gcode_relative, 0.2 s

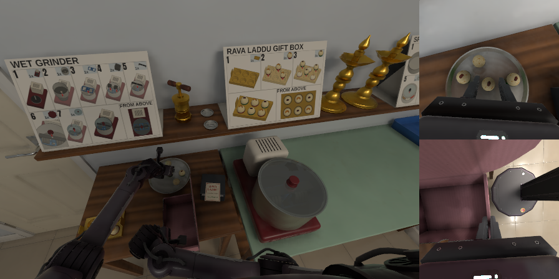R 273 108 873, 1 -21 -98, -100 -4 0, 5. L 653 135 858, 51 -19 -84, -35 -94 0, 43. Base. Head -9 46. Camera 135 -10 1601, 69 -11 -72, -15 -99 0

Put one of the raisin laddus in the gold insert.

T1 G91 G1 X0.0 Y0.0 Z0.0 A0.0 B0.0 C0.0 S0.0
T2 G91 G1 X-1.1 Y0.3 Z-17.8 A0.0 B0.0 C0.0 S49.8
